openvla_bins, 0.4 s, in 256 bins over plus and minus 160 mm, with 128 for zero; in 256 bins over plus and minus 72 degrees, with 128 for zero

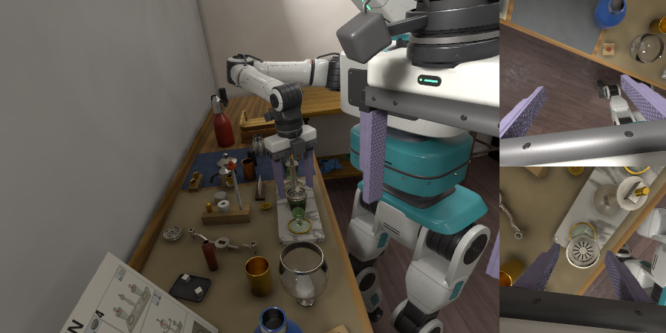R 128 60 810, 16 87 47, 91 -32 27, 78. L 185 56 305, 16 87 47, -46 -36 81, 128. Base. Camera 1430, -16 -87 -47

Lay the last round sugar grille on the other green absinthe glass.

77 129 120 128 108 120 163 128 128 128 128 128 128 255 128 128 128
